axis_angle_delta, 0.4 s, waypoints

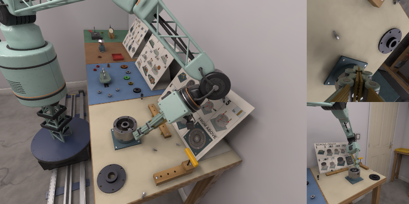R -270 -801 940, -20 63 -75, -79 35 50, 0. Base. Camera -640 -920 1419, 77 15 -62, 27 -96 9

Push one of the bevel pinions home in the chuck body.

position: 0.0 0.0 0.2; rotation: 0.97 -0.25 -0.04 0.2
base: 0.0 0.0 0.0
